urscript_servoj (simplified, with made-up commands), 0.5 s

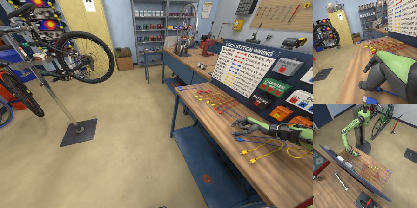R joints -34 90 67 49 129, 440 -526 55, 20 69 -70, 98 -20 8, 16, tips 15 25 124, 15 69 125, 6 43 74, -10 40 66. Torso joints 668. Base. Head -8 39. Camera 135 -13 553, 76 -11 -63, -15 -99 0
servoj([-0.6009, 1.5678, 1.1615, 0.8544, 2.2520])
rq_move(211)
set_thumb([0.015, 0.025, 0.124])
set_index([0.015, 0.069, 0.125])
set_middle([0.006, 0.043, 0.074])
set_ring([-0.010, 0.040, 0.066])
set_torso([0.668])
set_base([0.000, 0.000, 0.0000])
set_head([-0.1478, 0.6877])

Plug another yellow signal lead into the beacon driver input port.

servoj([-0.7747, 1.5750, 0.8275, 1.4463, 2.0641])
rq_move(212)
set_base([0.000, 0.000, -0.0001])
